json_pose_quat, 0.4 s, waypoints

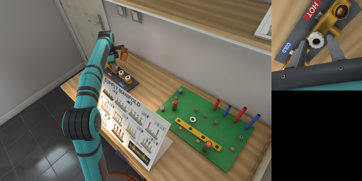R 612 609 88, 0 0 -100, 60 80 0, 44. Base. Camera 269 -177 833, 32 54 -78, 76 -64 -13
{"arm": {"position": [0.612, 0.609, 0.088], "rotation": [0.000, -0.318, -0.948, -0.001], "gripper": 0.044}, "base": [0.000, 0.000, 0.000]}

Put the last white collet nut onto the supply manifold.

{"arm": {"position": [0.624, 0.563, 0.121], "rotation": [0.000, -0.313, -0.950, -0.001], "gripper": 0.047}}
